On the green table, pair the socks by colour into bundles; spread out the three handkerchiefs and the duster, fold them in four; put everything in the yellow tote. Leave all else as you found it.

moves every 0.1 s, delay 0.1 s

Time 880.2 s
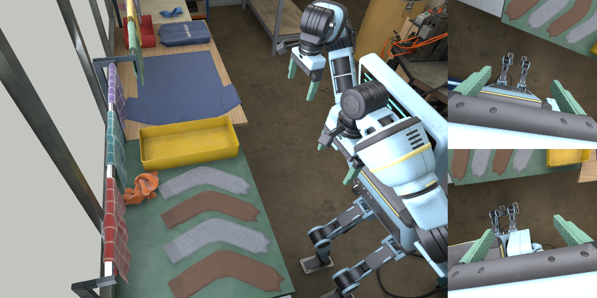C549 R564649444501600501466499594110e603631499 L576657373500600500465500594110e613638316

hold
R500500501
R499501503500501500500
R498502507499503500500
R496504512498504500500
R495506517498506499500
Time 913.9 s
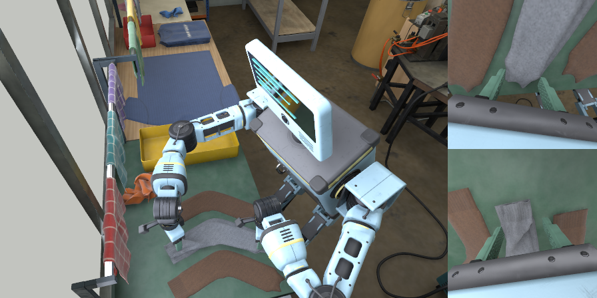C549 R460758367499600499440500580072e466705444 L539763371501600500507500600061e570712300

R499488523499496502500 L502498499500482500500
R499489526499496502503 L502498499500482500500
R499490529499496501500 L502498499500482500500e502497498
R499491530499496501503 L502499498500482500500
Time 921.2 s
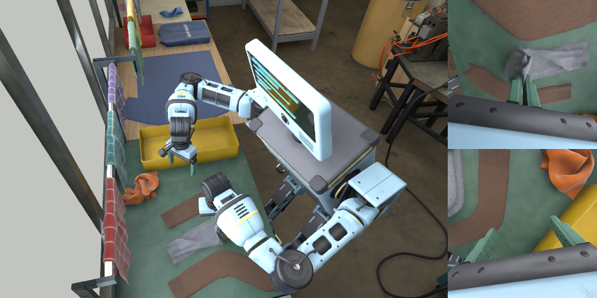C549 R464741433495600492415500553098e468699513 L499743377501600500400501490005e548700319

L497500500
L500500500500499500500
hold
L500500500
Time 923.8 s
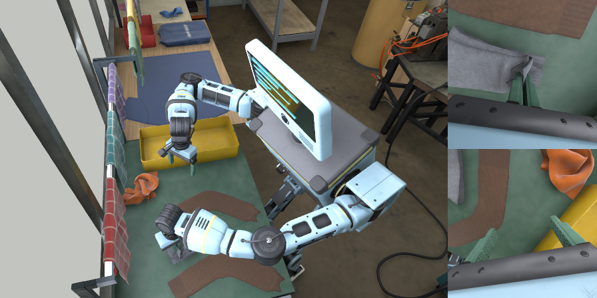C549 R464741433495600492415500553098e468699513 L462768363500600500415500447004e536710340

hold
L500500500
L499500500500500500510
L499500500500500500506
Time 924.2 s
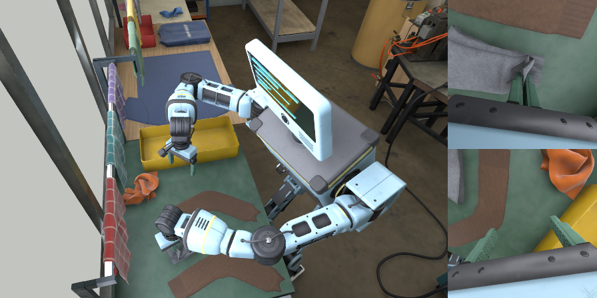C549 R464741433495600492415500553098e468699513 L462769363500600500415500447006e536710340

L499500500500500500517
L498499499
L496498498500500500540
L494492497500500500540
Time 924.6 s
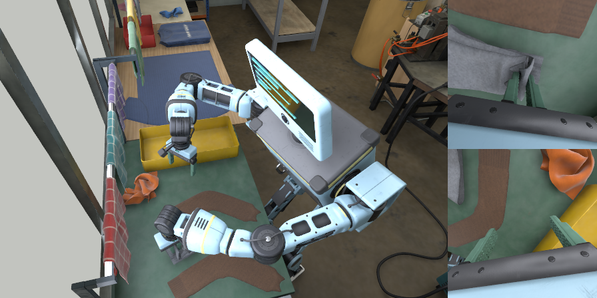C549 R464741433495600492415500553098e468699513 L461768363500600500415500447014e536710341

L494484497500500500540
L498475500500502500540
L504470504501504500531
L512471508500504499500
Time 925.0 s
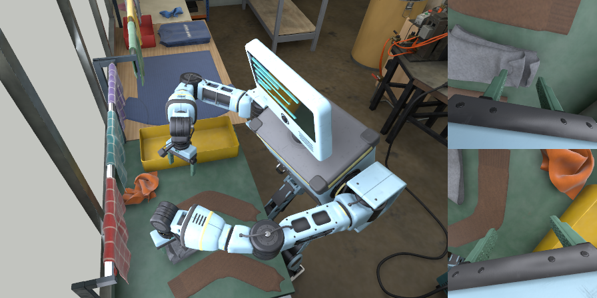C549 R464741433495600492415500553098e468699513 L460760362500600500414500449062e535706343

L517475511500505499504
L520482514500506500500
L522488514500506500500
L525493515500507500500
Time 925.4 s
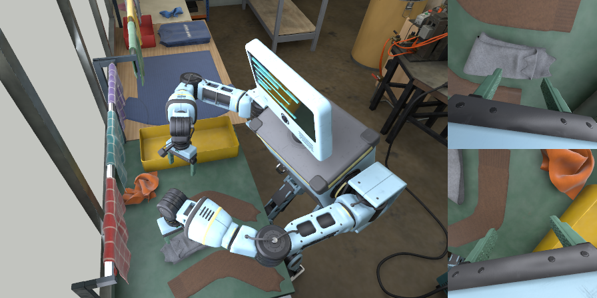C549 R464741433495600492415500553098e468699513 L467751367500600500410500456073e537701336

L527494516501507499503
L528496516501507499500
L527498515500506500500
L522499513500504500500
